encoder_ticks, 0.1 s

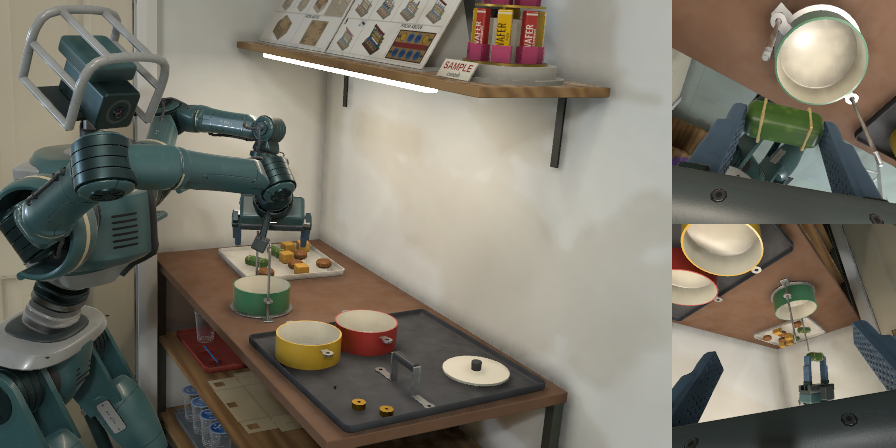R joints -51 146 60 102 -17 55 111, 399 -10 290, -22 68 -70, -95 -30 0, 110. L joints 50 117 -40 128 -57 93 77, 227 401 220, -11 -17 -98, 86 -51 -1, 61. Torso joints 367. Base. Camera 842 -1462 725, -21 94 -26, 97 23 5
1464,3708,2734,3203,1852,2679,3311,110,2622,3384,1589,3501,1397,3105,2926,61,367,0,0,2048

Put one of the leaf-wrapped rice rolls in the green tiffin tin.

1464,3708,2734,3203,1852,2679,3311,110,2568,3303,1628,3551,1357,3062,3027,61,367,0,0,2048
